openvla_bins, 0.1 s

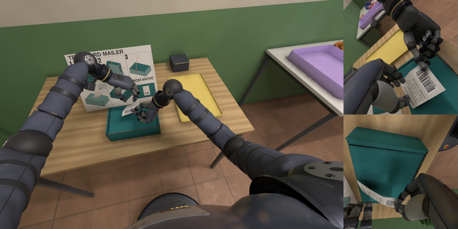R -165 -12 617, -96 -2 28, 13 85 51, 0, tips 15 42 123, 17 52 125, 6 45 63, -10 42 56, -22 42 51. L -199 -71 649, 0 60 80, -99 14 -10, 26, tips 15 -26 124, 21 -67 126, 4 -67 125, -13 -68 121, -27 -70 109. Base. Head -15 54. Camera 1413, 0 -59 -81

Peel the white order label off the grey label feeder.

128 128 128 128 128 128 0 128 128 128 128 128 128 128 128 128 128 128 128 128 128 128 128 128 128 128 128 128 70 128 128 128 128 128 128 128 128 128 128 128 128 128 128 128 128 128 128 128 128
